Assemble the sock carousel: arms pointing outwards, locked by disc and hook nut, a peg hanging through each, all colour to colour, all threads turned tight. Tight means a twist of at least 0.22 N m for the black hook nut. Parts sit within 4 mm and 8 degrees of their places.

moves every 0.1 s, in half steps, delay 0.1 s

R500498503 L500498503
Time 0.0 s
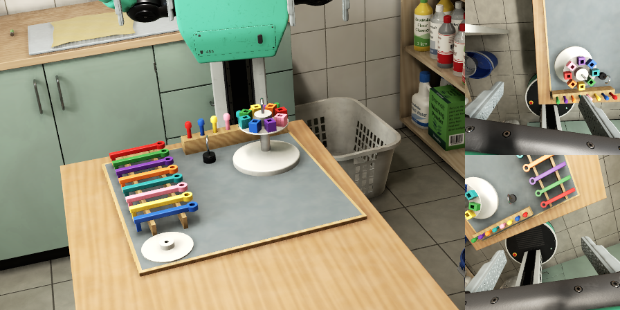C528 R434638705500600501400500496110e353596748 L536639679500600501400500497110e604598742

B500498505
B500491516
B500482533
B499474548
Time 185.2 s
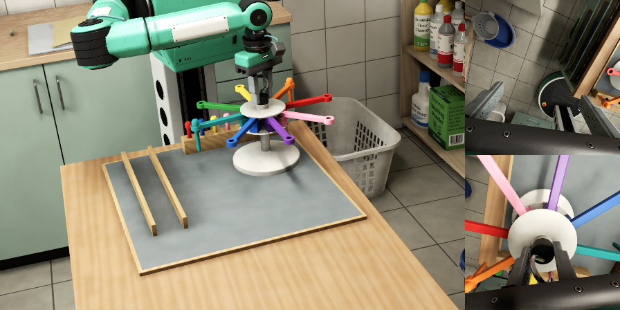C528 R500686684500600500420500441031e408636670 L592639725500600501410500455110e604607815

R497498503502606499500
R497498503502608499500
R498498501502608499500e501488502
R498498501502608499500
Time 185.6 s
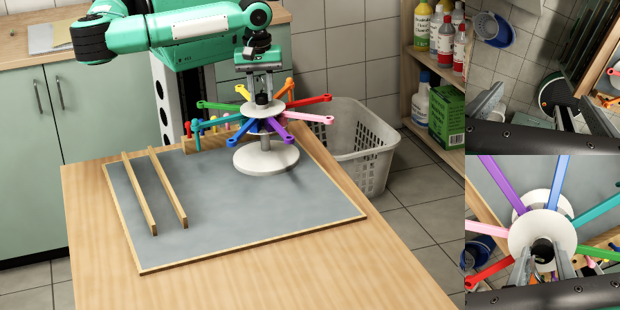C528 R499687684500600500401500514031e408634671 L592639725500600501410500455110e605607815

R498498501502608499500
R498498501502608499500
R500498503502608499500e503484503
R498498501502608499500
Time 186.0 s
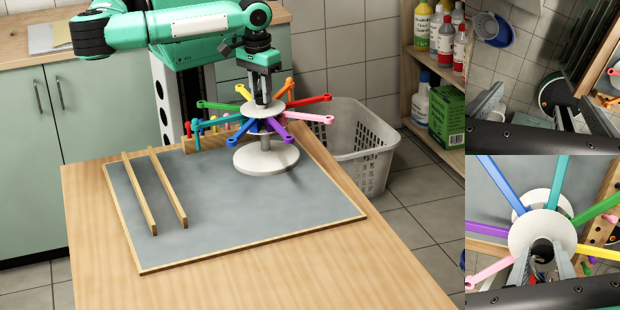C528 R499687684500600500440500580031e408631671 L592639725500600501411500455110e605607815

R500498500502608499500
R500498500502608499500
R500498500502606499500
R500498500502590499500
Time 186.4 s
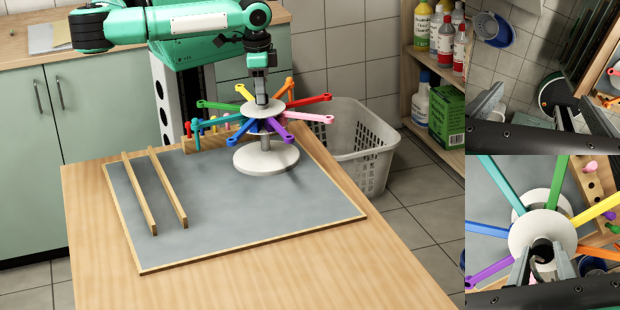C528 R499687684500600500515500599031e408628672 L592639726500600501411500455110e605607815

R500498500502570499500e503488503
R500498500502552499500
R500498500502540499500
R500498500500530500500
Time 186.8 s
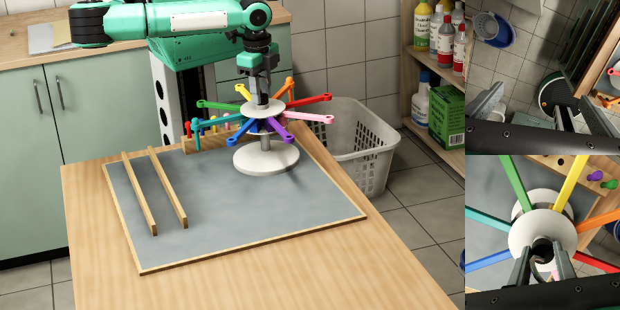C528 R499687685499600500563500577031e408625672 L592639726500600501411500455110e604607815

R500498500499522498500
R500498500499512498500
hold
hold
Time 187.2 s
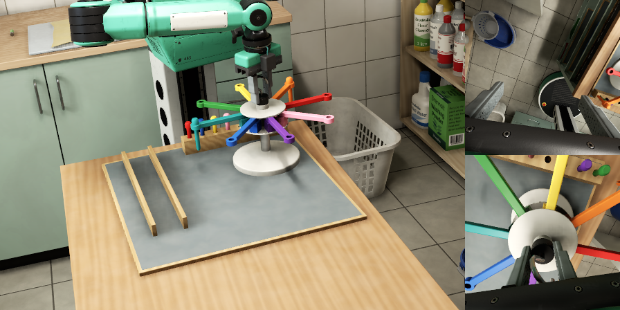C528 R499687685499600501575500566031e408625672 L592639725500600501410500455110e605607815

R500498500499524498500
R500498500499546498500
R500498500500550500500
R499498498500542500500
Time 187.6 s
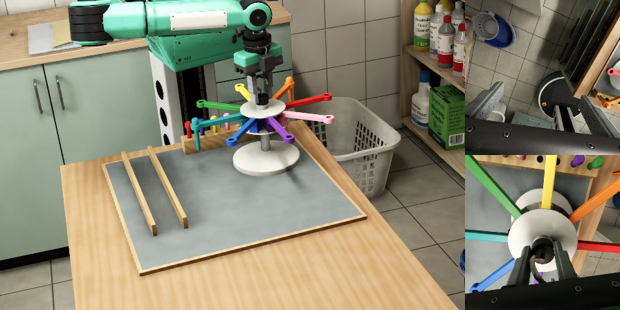C528 R499687685500600500584500554031e408624673 L592639725500600501411500455110e605607815

R499498498499526498500
hold
R498498501
hold
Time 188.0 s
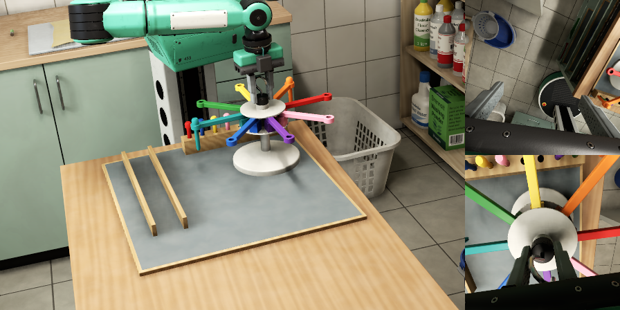C528 R499687684500600500593500537031e408623673 L592639725500600501411500455110e605607815

R498498501500504500500
R498498501500516500500
R498498501502528499500
R498498501502530499500
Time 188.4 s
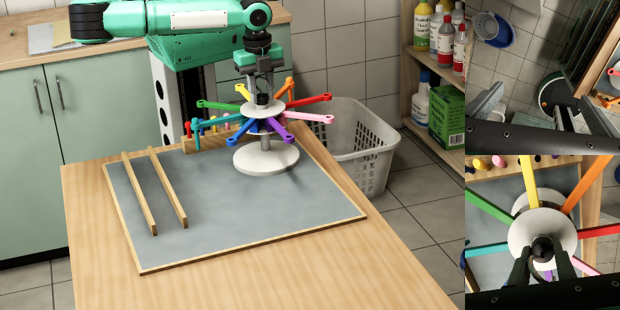C528 R499687684500600500595500530031e408623673 L592639725500600501411500455110e605607815

R497498503500526500500
R498498504500516500500
hold
hold
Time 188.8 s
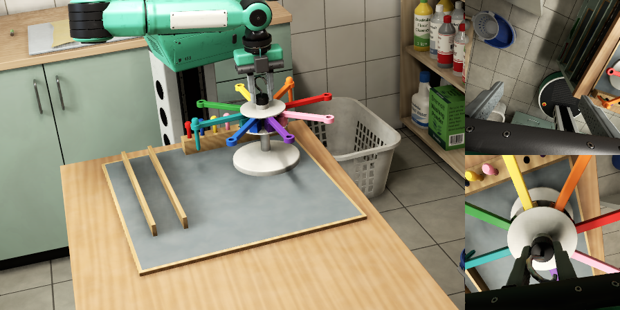C528 R499687684500600500599500517031e408623673 L592639725500600501411500455110e605607815

R497498503500500500500
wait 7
R497498503500500500516
hold
hold
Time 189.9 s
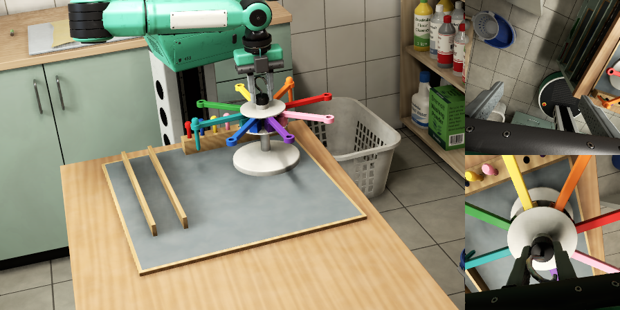C528 R499687684500600500599500517041e408623673 L592639725500600501411500455110e605607815

R497498500
hold
R498482501500502500500
R498456504
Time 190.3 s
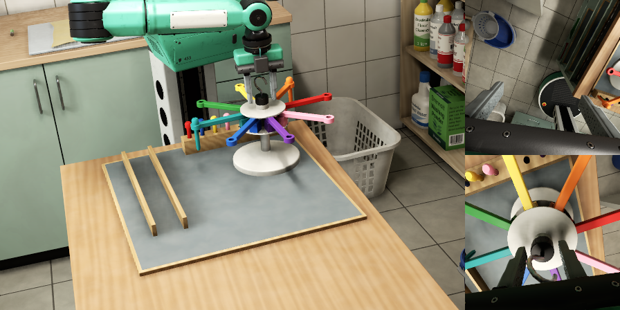C528 R499686684500600500599500517047e408623673 L592639725500600501411500455110e605607815

R497426505
R495404504500498500497
R487412506502488499500
R473436511500474500496
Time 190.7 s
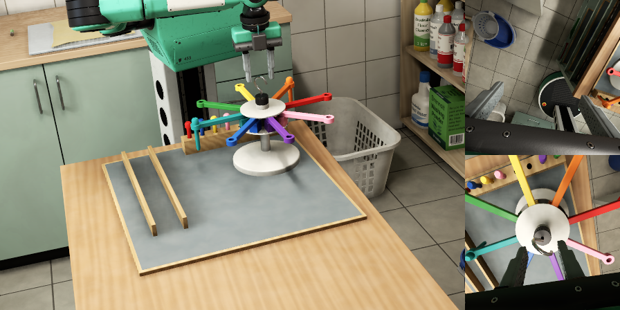C528 R499670684500600500598500517044e407617675 L592639726500600501411500455110e605607815

R455468518500454500500
R438490525500436500494
R424510530500422500500
R420524534500416500497e433526497
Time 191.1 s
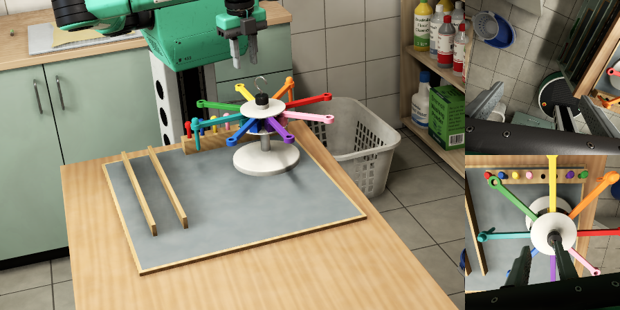C528 R489665689500600500585500552034e399615675 L592639725500600501410500455110e605607815

R418536535498412501500e433534497
R420542534498412501500e432542498
R421546533500412500500e432546501
R420548534501412502500
